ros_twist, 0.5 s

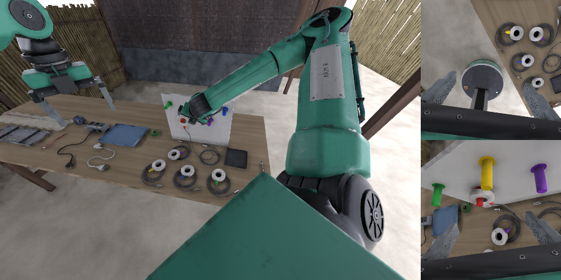R 609 -345 1092, 68 -19 -70, -63 -64 -44, 110. L 598 -5 1271, 0 0 -100, 0 -100 0, 110. Camera 118 -54 1495, 55 -46 -70, -64 -77 0

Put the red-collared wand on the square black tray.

right_twist: {linear: {x: 0.135, y: 0.006, z: -0.095}, angular: {x: 0.09, y: -0.40, z: -0.43}}
right_gripper: {position: 0.110}
left_twist: {linear: {x: 0.000, y: 0.000, z: 0.000}, angular: {x: 0.00, y: 0.00, z: 0.00}}
left_gripper: {position: 0.110}
